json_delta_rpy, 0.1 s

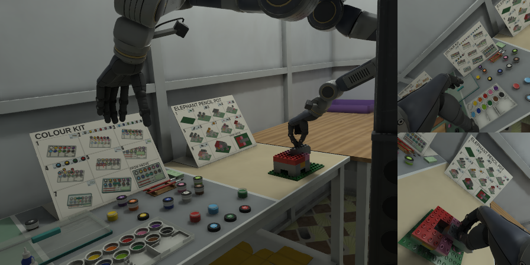R 198 -295 106, 5 -1 -100, 96 -28 5, 0, tips 15 42 122, 23 51 123, 6 53 123, -10 40 65, -22 39 59. L 362 400 331, 0 0 -100, -95 30 0, 96, tips 15 12 123, 21 -106 124, 4 -106 125, -13 -107 122, -28 -104 102. Base. Camera -95 856 422, 53 -82 -21, -85 -52 -9

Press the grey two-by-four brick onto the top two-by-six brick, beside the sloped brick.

{"right": {"position": {"x": 0.3, "y": 0.4, "z": -3.1}, "thumb": {"thumb_x": 0.7, "thumb_y": 4.7, "thumb_z": -1.0}, "index": {"index_x": -0.9, "index_y": -2.0, "index_z": -0.2}, "middle": {"middle_x": 0.2, "middle_y": -2.0, "middle_z": -1.0}, "ring": {"ring_x": 0.0, "ring_y": -1.3, "ring_z": -0.3}}}
